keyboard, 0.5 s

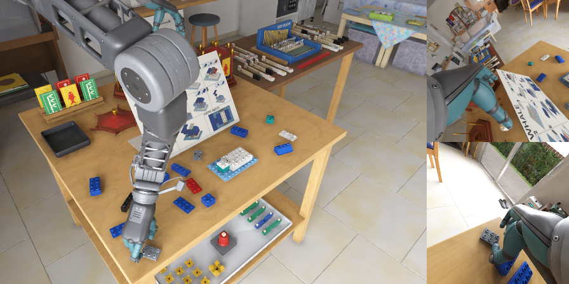R -174 726 462, 0 100 0, -32 0 -95, 28, tips 16 17 107, 16 77 108, 6 43 74, -10 40 66. L -149 369 1032, 0 100 0, -76 0 -65, 96, tips 15 12 123, 21 -106 124, 4 -106 125, -13 -107 122. Base. Camera 747, 0 62 78, 100 0 0

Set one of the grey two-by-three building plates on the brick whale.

R> d2 f25 x1
